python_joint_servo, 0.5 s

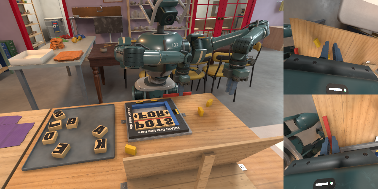R joints 102 -5 -96 117 -82 78 28, 220 83 32, -1 1 -100, 100 2 -1, 9. L joints 134 58 -124 119 -70 84 -36, 382 260 115, 0 1 -100, 100 2 0, 14. Torso joints 318. Base. Camera 978 -230 482, -86 10 -50, 13 99 -2
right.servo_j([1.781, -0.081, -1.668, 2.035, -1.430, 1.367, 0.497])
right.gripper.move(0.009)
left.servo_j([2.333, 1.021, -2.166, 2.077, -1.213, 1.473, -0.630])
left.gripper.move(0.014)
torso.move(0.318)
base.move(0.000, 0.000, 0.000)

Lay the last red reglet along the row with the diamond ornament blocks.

right.servo_j([1.851, 0.174, -1.592, 2.095, -1.300, 1.481, 0.308])
right.gripper.move(0.000)
left.servo_j([2.333, 1.022, -2.166, 2.077, -1.214, 1.473, -0.631])
